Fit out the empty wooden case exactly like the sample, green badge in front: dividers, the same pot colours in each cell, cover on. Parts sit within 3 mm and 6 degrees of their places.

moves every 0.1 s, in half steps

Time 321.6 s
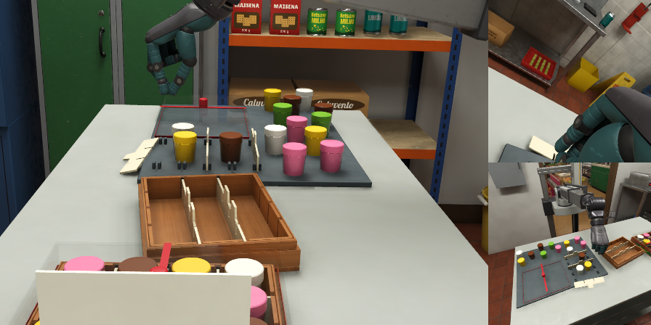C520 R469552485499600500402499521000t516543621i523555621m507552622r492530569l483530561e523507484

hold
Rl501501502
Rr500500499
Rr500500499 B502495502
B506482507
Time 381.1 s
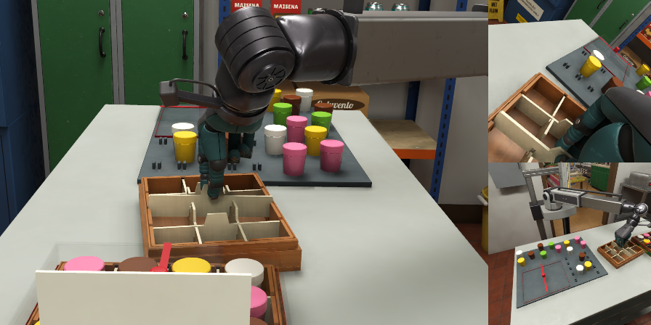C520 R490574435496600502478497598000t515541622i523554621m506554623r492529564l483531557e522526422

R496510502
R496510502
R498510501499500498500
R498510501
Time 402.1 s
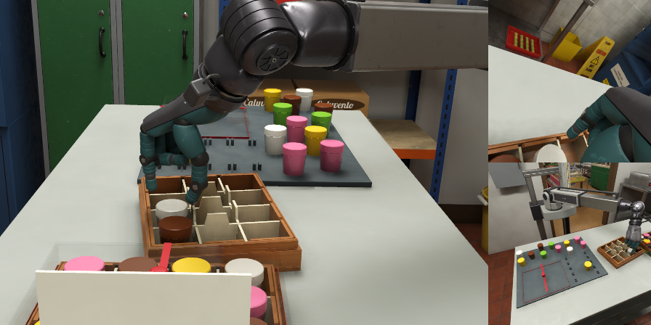C520 R478570427500600500417499555028t515514622i515580623m507534580r491530575l482532566e524523428

R533448549500506500500r500501503l500501502
R552466578500512500500m500501503
R565482598500516500500m500501503l500501502
R574494607499520498500m500501503l500500503
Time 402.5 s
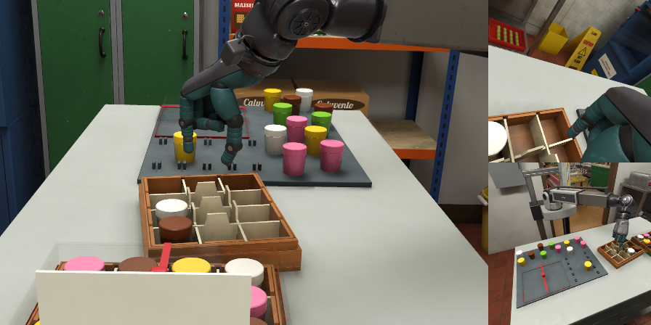C520 R490563444499600500422500563029t515514622i515581623m507535584r491531578l482533568e533516440

R574498607499524498500l500500503
R574500607502524499500m500501502l500500501
R574500609502524499500l500500501
R572502608501524497500
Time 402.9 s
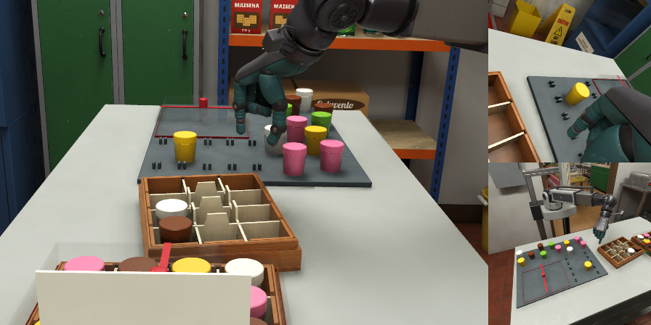C520 R506563467499600499434500575030t515514622i515581623m507536586r491531578l482532570e548516458

R570506605501522497500
R563512594502518499500
R553516580502512499500
R535522555
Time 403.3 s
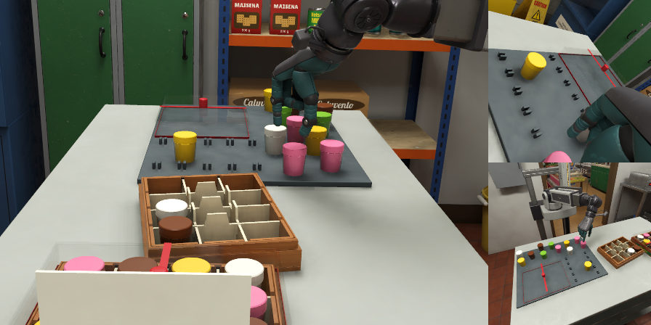C520 R519566485499600499443500582030t515514622i515581623m507536586r491531578l482532570e560518473

R518524531501502497500
R506516515
R501506506500502500500
R499502503
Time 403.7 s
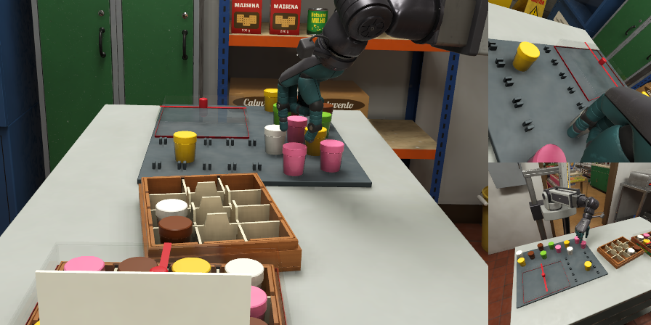C520 R521569488500600499444500583030t515514622i515581623m507536586r491531578l482532570e562521477

hold
R498502501
R498510501502500499500
R497520503i500498500
R497526503t500504500i500495500
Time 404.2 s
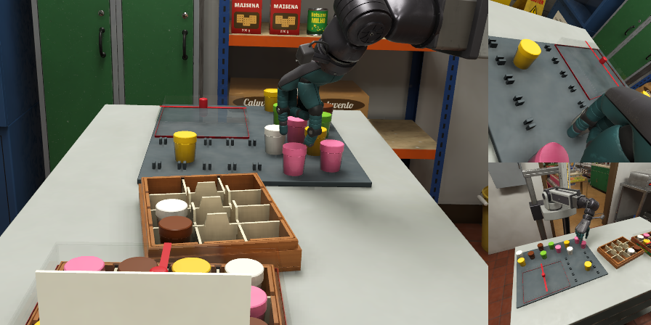C520 R520571488500600501444500583030t515514622i515581623m507536586r491531578l482532570e562523476

R498528501t500507500i500492500
R498522501t500510500i500490500
R499514503t500508500i500495500
Rt500501501i500495500
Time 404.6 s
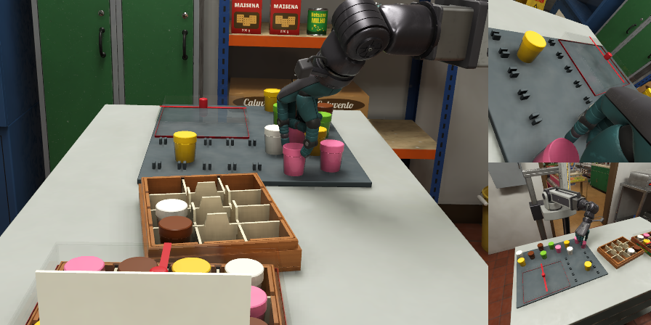C520 R520576488500600501444500583018t515521622i515573623m507536586r491531578l482532570e562527476

R498504501t501500499i501491499m500499499r500500499
R498502501t501509497i502483497m500498496r500499496l501499497
Rt502518494i503478495l502499496
R499498503t501520495i502482496m500498496r500499496
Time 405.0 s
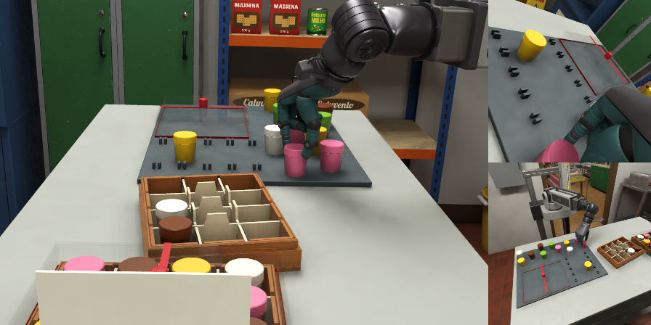C520 R520576488500600500444500583018t515519622i516568623m507535583r492531576l482531567e562527476

R499478503t502523494i502481496m500498496r500499496l502500496
R498454501i502480495m500498496r500499496l501499496
R498434501i503479495m500499496r500499496l501499496
R495424498t502521494m500499496r500499496l501499496
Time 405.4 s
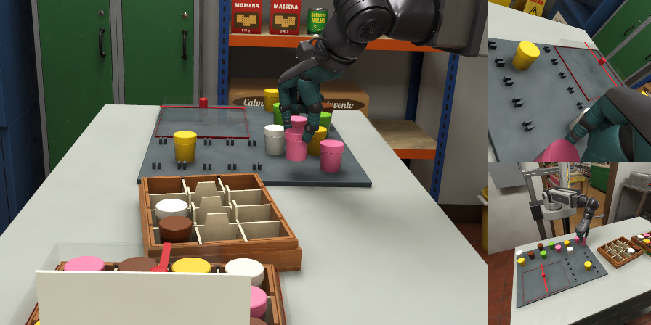C520 R520567488500600500444500583016t515520622i515569623m507533579r492530572l484530562e562520476

R479434483499498498500m500499496r500499496
R460452463499494498500m500499496r500499496l500500498
R438472440500488500500m500499496r500499496l500501498
R425486424500482500500
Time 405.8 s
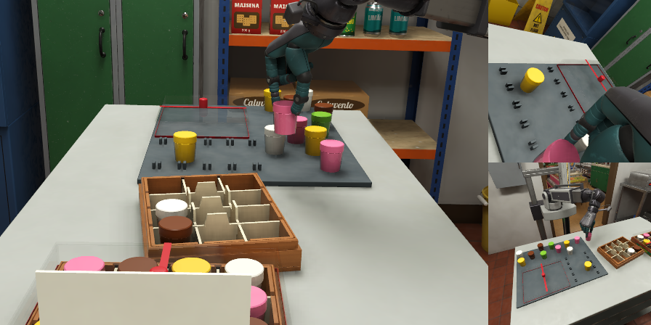C520 R513556480501600500440500580015t515520622i515569623m507532574r492528568l483530558e555510470

R419494415500478500500m500500497r500500496l500501499
R416498414501476502500
R416500414499474503500
R417502416498474501500m500501498r500501497
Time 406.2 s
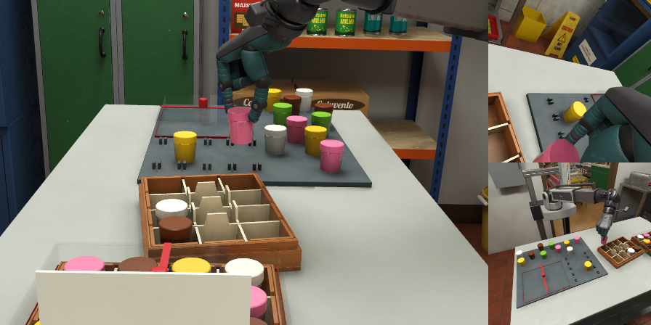C520 R495555461501600501427500569015t515520622i515569623m507532571r492528565l483531557e540509456

R418504414498476501500
R420508417499478503500
R433516431499484503500
R448526446498490501500
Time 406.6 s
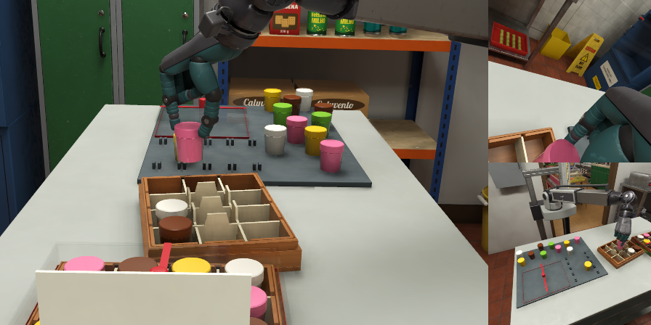C520 R479557444501600502418500557016t515520622i515569623m507533570r492529564l483531557e525510442

R467532469
R483532486
R494518496
hold
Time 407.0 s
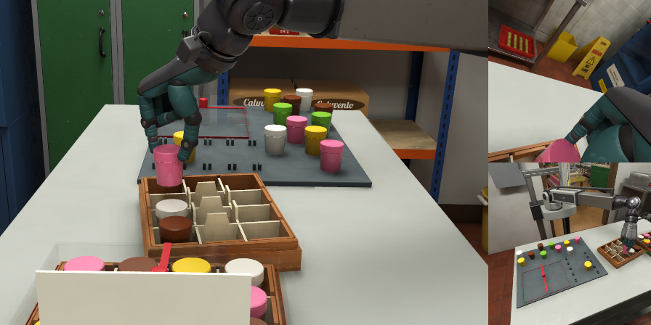C520 R474563439500600501417500555016t515520622i515569623m507533570r492529564l483531557e521515438

hold
R499512503498498501500
R499526503
R499542503
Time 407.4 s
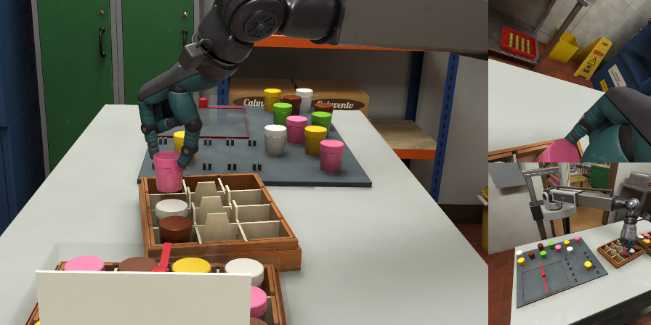C520 R474566439500600500416500555016t515520622i515569623m507533570r492529564l483531557e521518439

R499550503
R499546503
R498538501t501516496i502484497r500500499
R501524502t500505499i501495499l501500500
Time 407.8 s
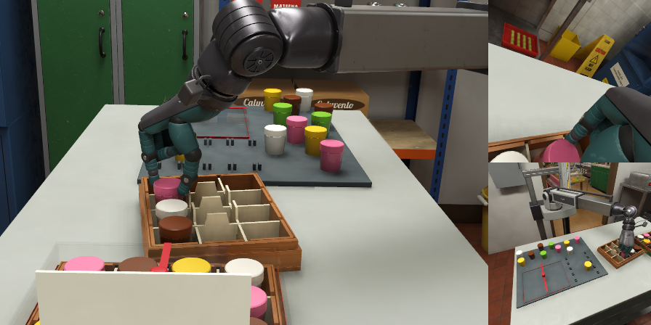C520 R474575439500600500416500555016t515520622i515569623m507533570r492529564l483531557e521526439

R501512502t500499500i500501500r499500500l500500499
Rr499500500l499500500
Rt500499500r500500499l500500501
Ri500501500r501500500
Rt500497500i500503500l501500500
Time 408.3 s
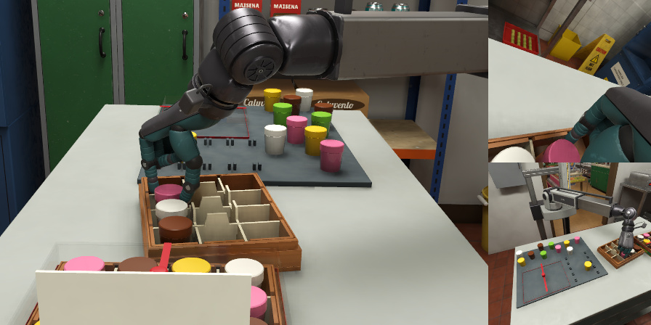C520 R474577439500600500416500555019t515518622i515571623m507533570r493529564l483531557e522528439

Rt500494500i500509500m500500504r500500503l500500502
Rt500495500i500508500m500501505r499500503l500500508
Rt500499500i500505500m499502511r499501509l500500506
R499490503t500502500m500501506l500501508
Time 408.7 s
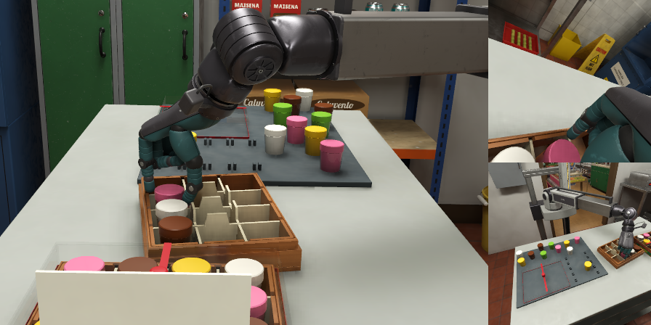C520 R474577439500600500416500555028t515513622i515579623m507534578r492529571l482531563e522528439

R499468503t500503500m500500507
R499448512t500499500i500502500m500501506r499501503l500502504
R498444536r499501503l500501502
R499452566500498500500r500501503l500501502
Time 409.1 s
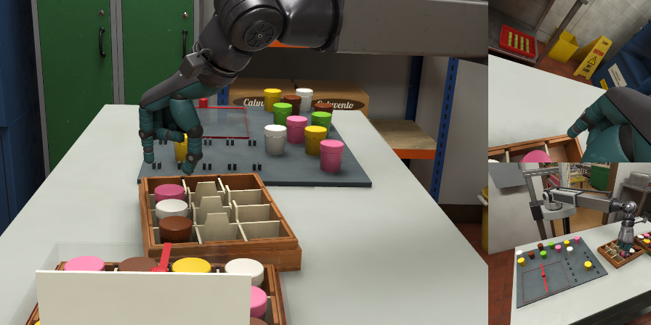C520 R474567444500600500416500554029t514514622i515581623m507535585r491531576l482532567e522520442

R498470599500494500500m500501502l500500502
R499484621500492500500m500501502
R500494629500492500500m500501502l500500503
R500500629500490500500
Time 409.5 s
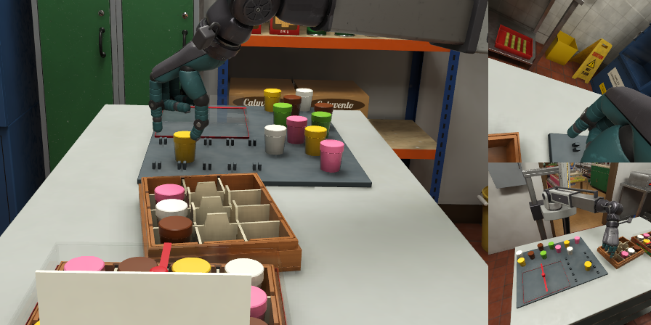C520 R474563469500600500413500549030t514513622i515581623m507536587r492531578l482532570e523516464

R499504632500490500500
R498506623500492500500
R497512608500494500500
R499518586
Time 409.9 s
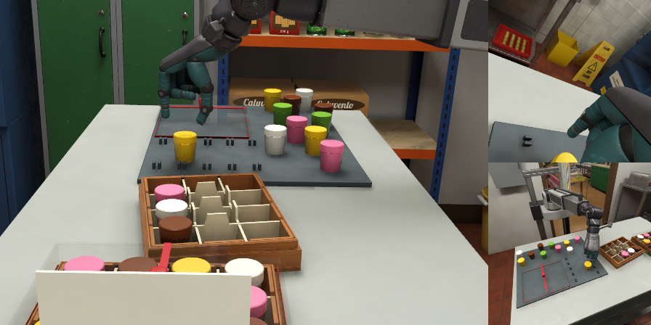C520 R474565494500600499410500544030t514513622i515581623m507536587r492531578l482532570e525517488

R500524555
R500522529
R499512513
hold
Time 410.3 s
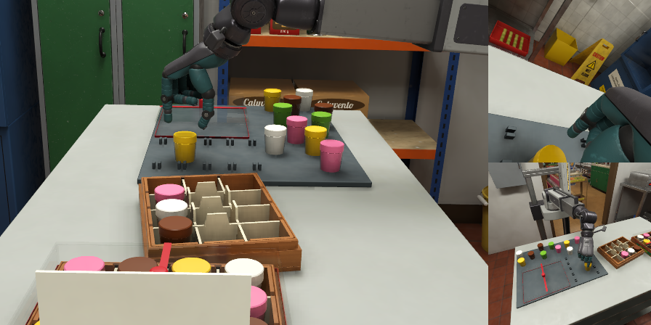C520 R474569500500600500410500544030t514513622i515581623m507536587r492531578l482532571e525521495

hold
hold
R500508500
R500516500502498499500t501501500i500499500
R498526501t501504500i500496500
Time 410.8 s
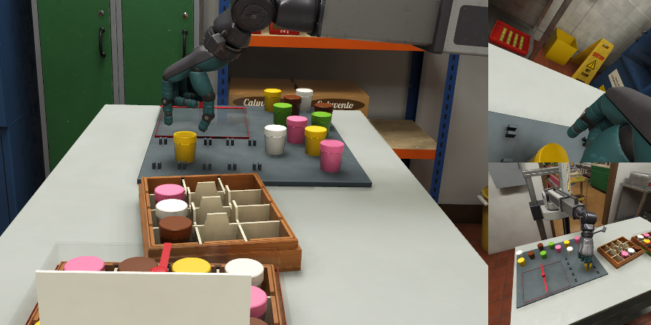C520 R474571500500600500410500544030t515513622i515581623m507536587r492531578l482532571e525522495

R498528501500500500500t500508500i500493500
R501524502t500510500i500490500
R501514502t500508500i500490500
Rt500505500i500494500
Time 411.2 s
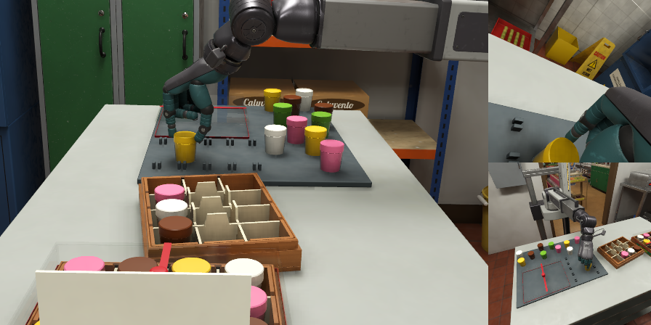C520 R474575500500600500410500543018t515522622i515573623m507536587r492531578l482532571e525526495

Rt500498499i501493499m500500499l501500500
Rt501506498i502485498m500499497r500499496l501499497
Rt502515495i503479495m500498496l502499496
R498498501t502520495m500498496r500499496
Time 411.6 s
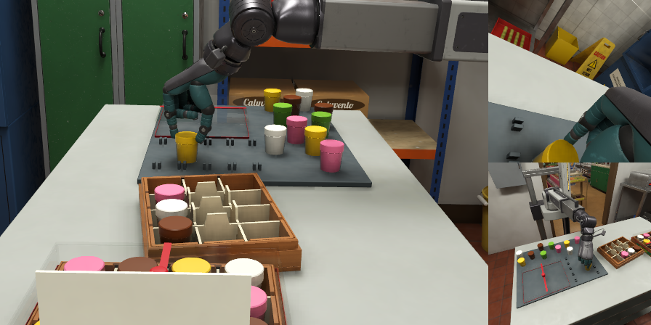C520 R474576500500600500410500544017t515519622i515568623m507535584r492531575l482531568e525526495

R498476501t502523494i503479495m500498496r500499496l502499496
R498450501m500498496r500499496l501499496
R500428500m500499496r500499496l501499496
R499420494m500499496r500499496l501500496
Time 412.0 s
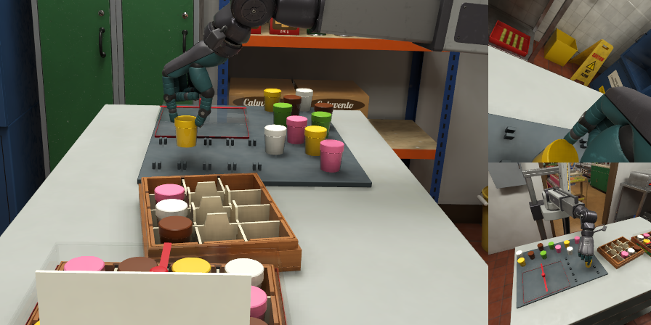C520 R474566499500600500410500543016t515520622i516569623m507533580r492529571l483530563e525518494

R497434464500502500500m500499496r500499496
R494454433500504500500m500499496r500499496l501500497
R493474400500508500500m500499496r500499496l500500498
R491488381500510500500
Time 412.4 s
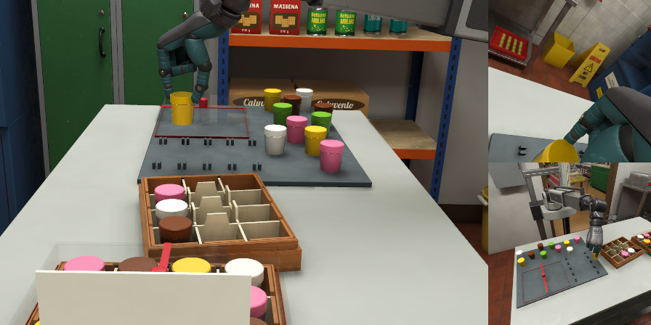C520 R473555486500600500411500547015t515520622i516569623m507532575r492528567l484530559e524509482

R491498375500512500500m500500497r500500497l500501499
R492504379499512498500
R493516394499508498500
R494526413500504500500t503522494m500501498r499501498
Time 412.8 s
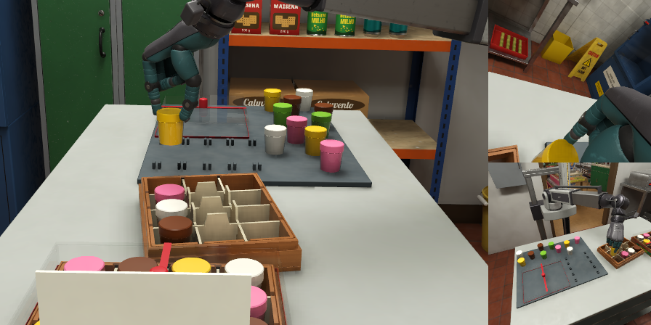C520 R472556460500600501416500554015t515520622i516569623m507532572r492528565l483531557e520510458

R496532445
R498532477
R499518494
R500504500
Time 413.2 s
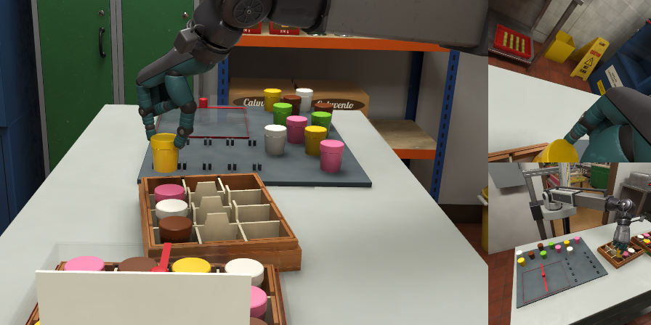C520 R471562452500600501416500554015t515520622i516569623m507533570r492529565l483531557e519515450

R499500503
hold
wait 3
R500498504
hold
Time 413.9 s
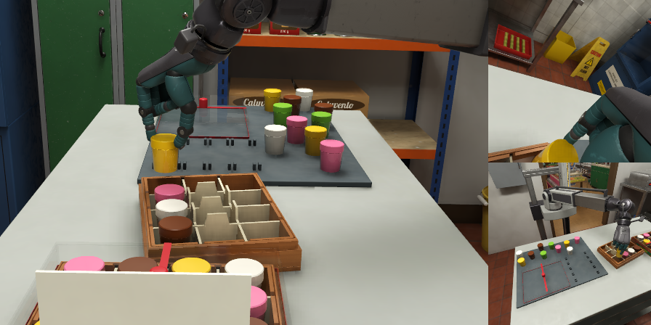C520 R472562452500600501416500554015t515520622i516569623m507533570r492529565l483531557e519515451

hold
hold
R499512503500502500500
R497526503500504500500
R497542503
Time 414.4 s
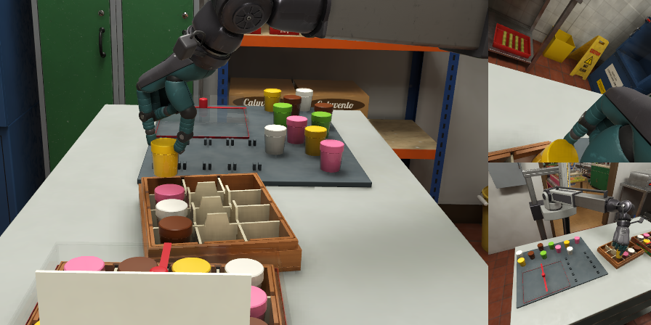C520 R471565452500600501417500555015t515520622i516569623m507533570r492529565l483531557e519517450

R500550504
R500546504
R499536503t503517496i502484497
R498522501t501506499i500495499r500500499
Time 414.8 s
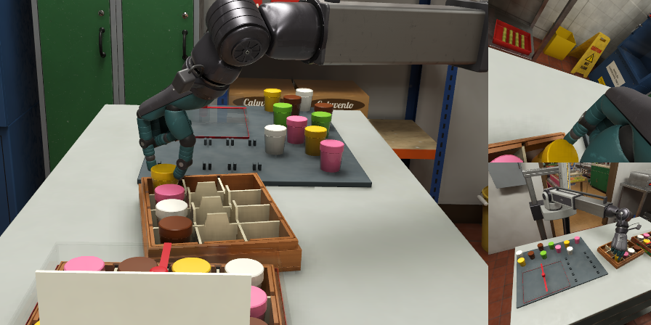C520 R471575452500600501417499555016t515520622i516569623m507533570r492529565l483531557e519526451

R501512502t500499500i500501500r500500499
R501504502r499500500
Rt499499500r499500500
Ri500501500r500500499
